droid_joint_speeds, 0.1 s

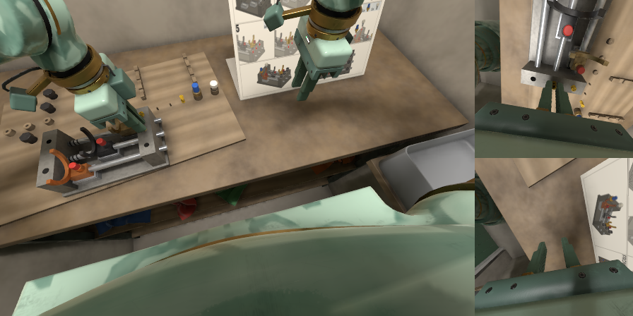R joints 120 56 -99 126 135 -107 20, 415 -223 967, 0 1 -100, 99 -11 0, 30. L joints 99 42 -80 121 130 -114 32, 430 135 944, 1 -9 -100, 100 8 0, 9. Torso joints 242. Base. Camera 166 -15 1252, 39 -10 -91, -25 -97 0

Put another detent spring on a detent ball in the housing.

[0.00, -0.01, 0.00, -0.01, 0.00, 0.00, 0.00, 0.72, 0.02, -0.13, -0.11, -0.12, 0.06, -0.11, 0.06, 1.00, 0.000, 0.000, 0.000, 0.00]
